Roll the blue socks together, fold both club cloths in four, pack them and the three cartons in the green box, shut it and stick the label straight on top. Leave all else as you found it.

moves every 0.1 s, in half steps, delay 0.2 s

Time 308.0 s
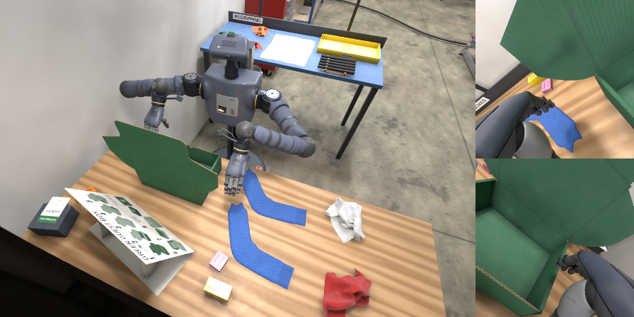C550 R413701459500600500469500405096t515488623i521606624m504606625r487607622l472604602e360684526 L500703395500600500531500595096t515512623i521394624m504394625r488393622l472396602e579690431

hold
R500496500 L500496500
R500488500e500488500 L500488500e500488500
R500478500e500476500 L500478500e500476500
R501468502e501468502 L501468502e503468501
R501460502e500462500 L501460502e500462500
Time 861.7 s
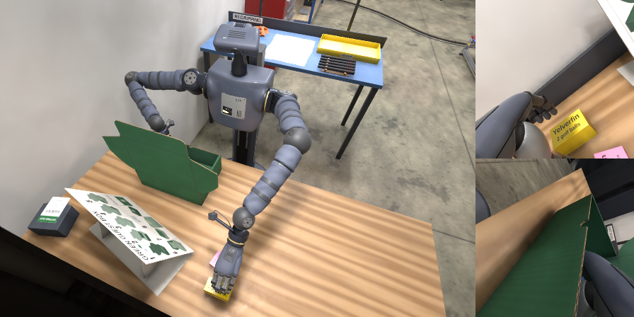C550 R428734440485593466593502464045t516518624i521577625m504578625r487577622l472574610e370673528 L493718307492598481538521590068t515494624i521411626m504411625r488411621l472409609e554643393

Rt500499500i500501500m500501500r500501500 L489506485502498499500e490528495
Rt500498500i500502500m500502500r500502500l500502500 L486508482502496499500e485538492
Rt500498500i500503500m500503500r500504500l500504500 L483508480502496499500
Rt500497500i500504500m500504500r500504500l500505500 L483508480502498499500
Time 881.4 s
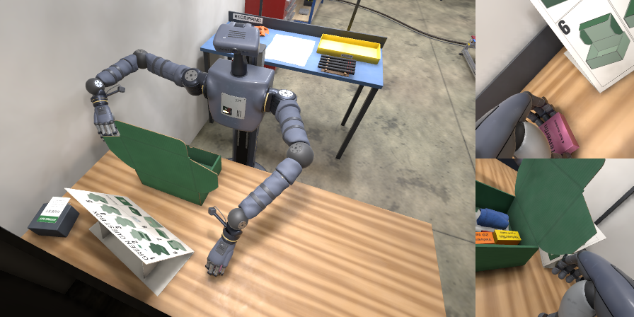C550 R364693449508598481537479409064t515508624i521586625m504586625r487587622l472589609e378656552 L487737324499600498557502582055t515490624i520419625m504420625r487421621l472424609e560658391

L500480500
L505460503t500485499i500507500
L521446512500504500500m501504500r500502500
L539440523500512500500
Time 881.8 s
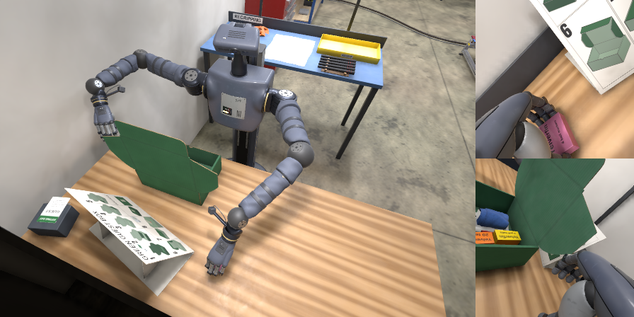C550 R364694449508598481537479409064t515508624i521586625m504586625r487587622l472589609e378656552 L487732325499600498557502582055t515490624i521420625m504420625r487421621l472424609e561656391

L552442531500518500500e573462517
L560450537502520499500e578472521
L559458546502524499500e584484525
L553462554502528499500
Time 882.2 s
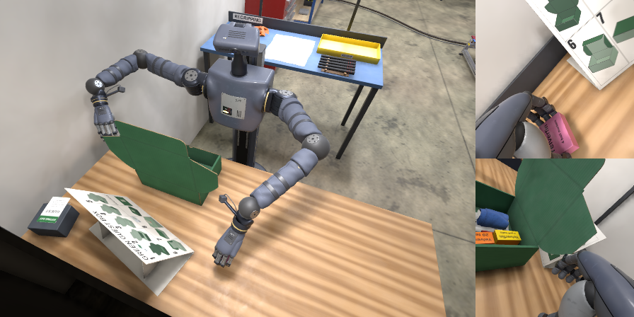C550 R365693449508598481537479409064t515508624i521586625m504586625r487587622l472589609e378656552 L498720331499600498566502575055t515490624i521419626m504420626r487420622l472424609e577648395

L549464560502530499500
L546468565502530499500
L545468567502530499500
L543468568502532499500e565500540
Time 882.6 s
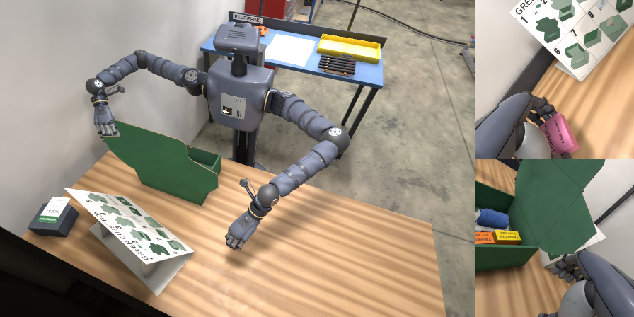C550 R364693449508598481537479409064t515508624i521586625m504586625r487587622l472589609e378656552 L509712344499600498581502559055t515490624i521419626m504420626r487420622l472424609e594648402

L534472573503532501500
L521476577503532501500
L507482582502532499500
L495486583502532499500
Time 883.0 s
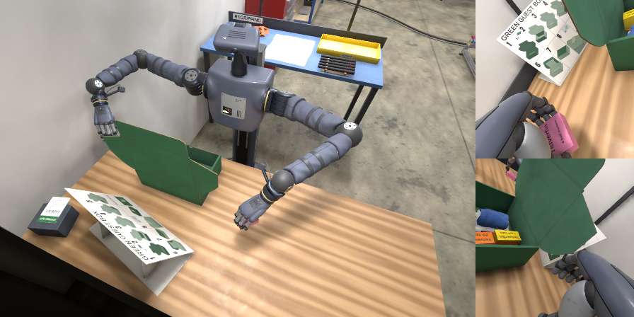C550 R365693449508598481537479409064t515508624i521586625m504586625r487587622l472589609e378656552 L516706360498600499592503538055t515490624i521419626m504420626r487420622l472424609e607649410

L490488585502530499500e515498514
L487488584500530500500e513496513
L488488586500530500500e509500510
L487490584502530499500e506502504
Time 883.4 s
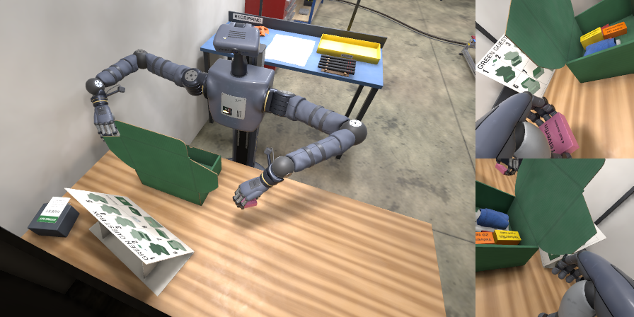C550 R364694449508598481537479409064t515508624i521586625m504586625r487587622l472589609e378656552 L514703378498600499599502516055t515490624i521419626m504420626r487420622l472424609e611649414

L477492579502528499500e494494496
L465494574502524499500t500487499m500505499e481490485
L448496567502520499500e464482474
L439498560502516499500e454478467
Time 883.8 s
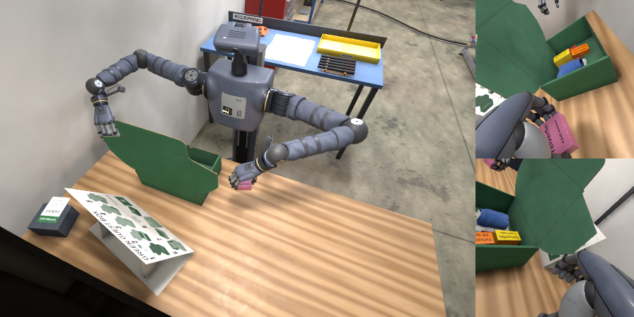C550 R365693449508598481537479409064t515508624i521586625m504586625r487587622l472589609e378656552 L509701396498600500600502495055t515490624i521419626m504420626r487420622l472424609e610648413

L436500556501514502500e443476466
L436500556501514502500
L436498556500514500500
L437498558500514500500
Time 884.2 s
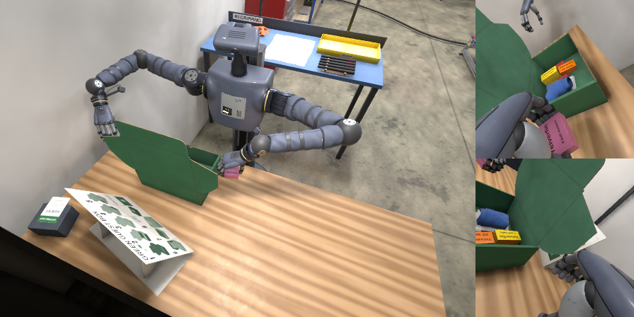C550 R364693449508598481537479409064t515508624i521586625m504586625r487587622l472589609e378656552 L495701409498600500599502483055t515490624i521419626m504420625r487420622l472424609e598643405

L437500558501516502500e426476473
L436502556501514502500e421476477
L435508553501512502500e415482479
L433518547501510502500e412488482
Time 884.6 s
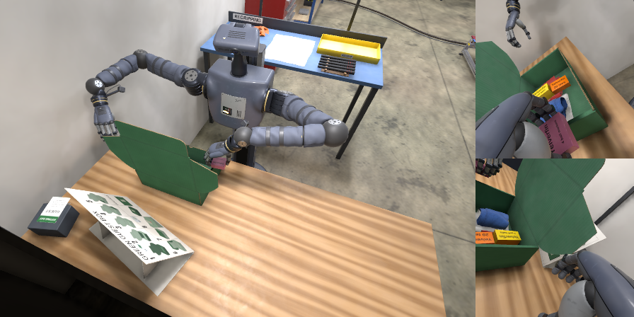C550 R364693449508598481537479409064t515508624i521586625m504586625r487587622l472589609e378656552 L481701422498600501596502472055t515490624i521419626m504420625r487420622l472424609e581637399

L433528540500506500500e407492486
L433534539500504500500e406496490
L434536538501504502500e408500496
L440542536501504502500
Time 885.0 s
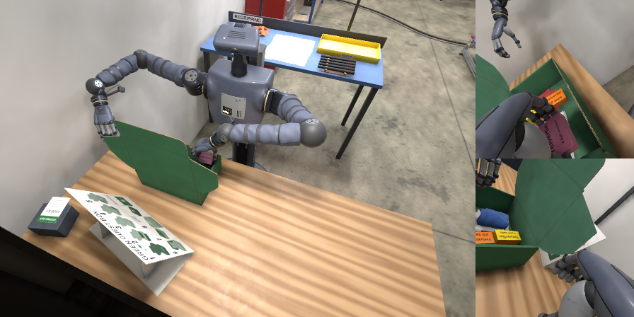C550 R364693449508598481537479409064t515508624i521586625m504586625r487587622l472589609e378656552 L466707432499600501594501466055t515490624i521419626m504420625r487420622l472424609e560635396

L460558526
L481574512
L496582506
L501582502
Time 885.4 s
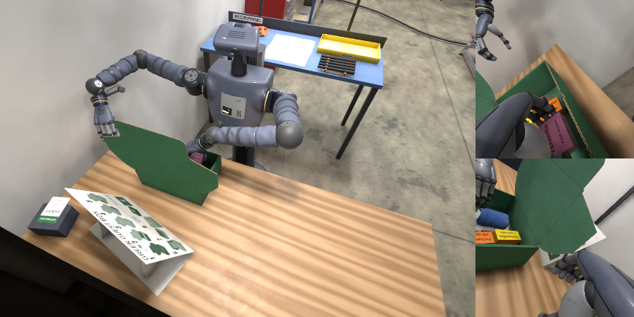C550 R364694449508598481537479409064t515508624i521586625m504586625r487587622l472589609e378656552 L457717437499600501593502464055t515490624i521419626m504420625r487420622l472424609e547638395

L501566502e483544493
L500546500
L500524500t501485499i500508499m500505499r500502500l500501500
L502508499500502500500
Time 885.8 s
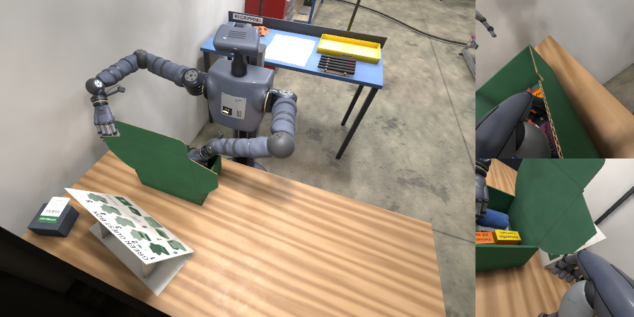C550 R364693449508598481537479409064t515508624i521586625m504586625r487587622l472589609e378656552 L456734438498600501593502465055t515490624i521419626m504420625r487420622l472424609e541649393

hold
hold
hold
hold
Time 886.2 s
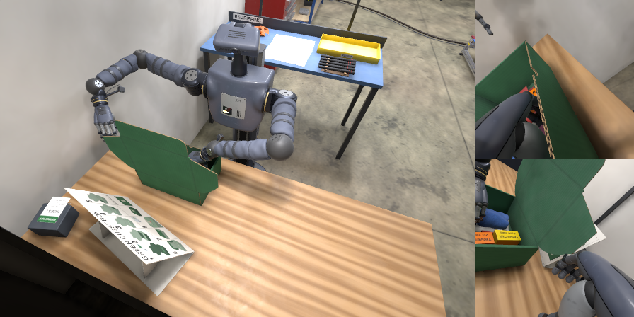C550 R364693449508598481537479409064t515508624i521586625m504586625r487587622l472589609e378656552 L456735438498600501593502464055t515490624i521420625m504420625r487420622l472424609e541650393

hold
Lt500490500i500503500m500501500r500498500l500497501
Lt500501500i500495500m500494500r500492500l500489500
Lt500507500i500490500m500489500r500491500l500483498
Lt500509500i500490500m500489500r500490500
Lm500493500
hold
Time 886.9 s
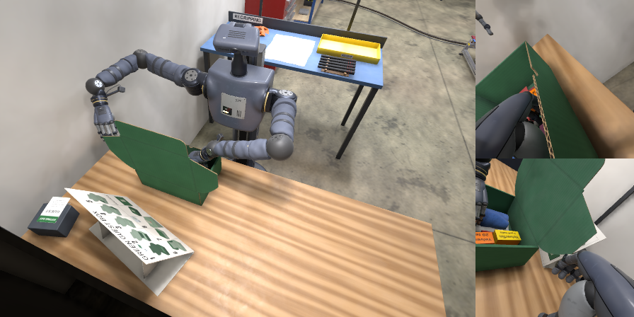C550 R364693449508598481537479409064t515508624i521586625m504586625r487587622l472589609e378656552 L456735438498600501593502464069t515495625i521411626m504410626r487411622l472409608e541650393

hold
hold
Lt500499500
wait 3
L500498500
L500492500
L500478500
L500460500
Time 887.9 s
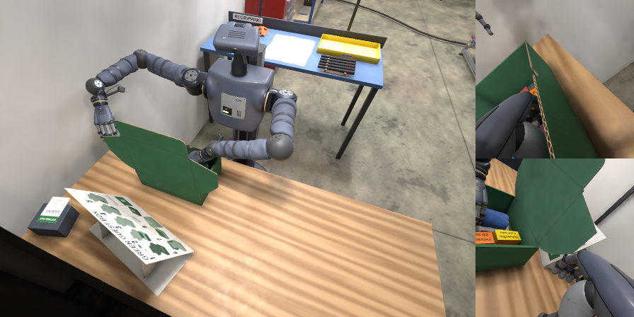C550 R364693449508598481537479409064t515508624i521586625m504586625r487587622l472589609e378656552 L456735438498600501593502464075t515498624i521408626m504408626r487408622l472407607e541649393

L500438500
L501422497500498500500
L505416490504494501500
L509418482509492501500
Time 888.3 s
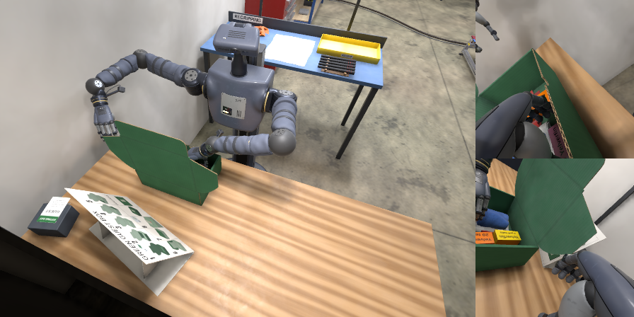C550 R364693449508598481537479409064t515508624i521586625m504586625r487587622l472589609e378656552 L456724438498600501593502464075t515498624i521408626m504408626r487408622l472407607e544641395

L513420475511488503500e556480503
L517426467514486504500e561490501
L525444460518484503500
L532462456522480503500
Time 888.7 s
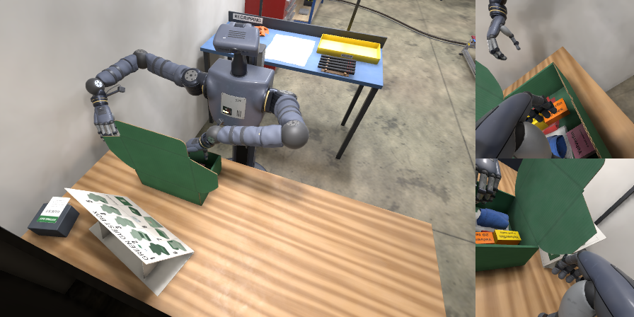C550 R364694449508598481537479409064t515508624i521586625m504586625r487587622l472589609e378656552 L458706434496600508596506472075t515498624i521408626m504408626r487408622l472407607e556636396

L537472452525478505500
L539474452525478505500
L537474452522478503500
L537476452522478503500e561522512
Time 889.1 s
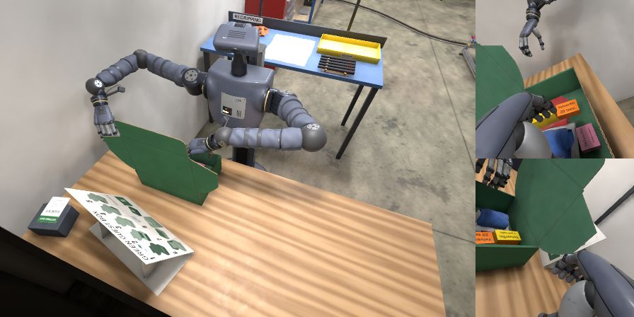C550 R364693449508598481537479409064t515508624i521586625m504586625r487587622l472589609e378656552 L466697424490597523598513488075t515498624i521408626m504408626r487408622l472407607e573643395

L537476452524478503500e559522514
L538476454525480505500e556524516
L538478454523480505500
L538480456521478508500
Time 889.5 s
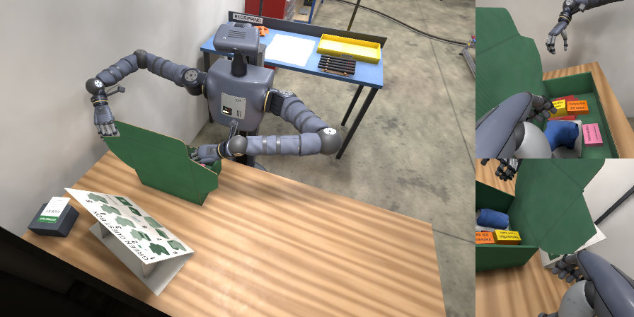C550 R364694449508598481537479409064t515508624i521586625m504586625r487587622l472589609e378656552 L474692414482591538598516508075t515498624i521408626m504408626r487408622l472407607e587648398

L540482462522480510500
L541484466523480512500
L540486466521480512500
L540486466521480512500
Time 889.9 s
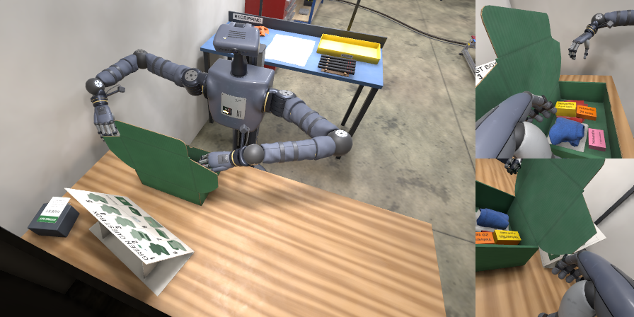C550 R364693449508598481537479409064t515508624i521586625m504586625r487587622l472589609e378656552 L481687407471583548595519524075t515498624i521408626m504408626r487408622l472407607e596653402

L540486466521480514500
L538486467521482512500
L529488474518486509500
L522492482513490506500
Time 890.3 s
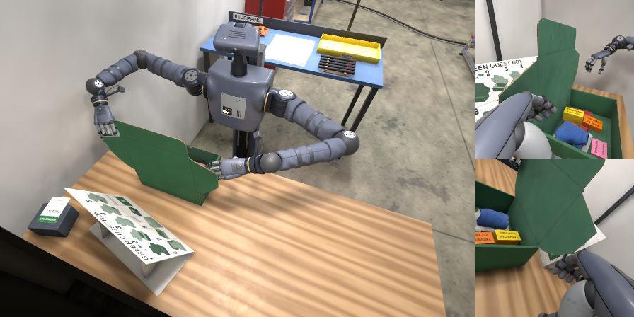C550 R364693449508598481537479409064t515508624i521586625m504586625r487587622l472589609e378656552 L490683398453569555587524544075t515498624i521408626m504408626r487408622l472407607e609660410

L512498492506494504500e512500511
L503498497
hold
hold
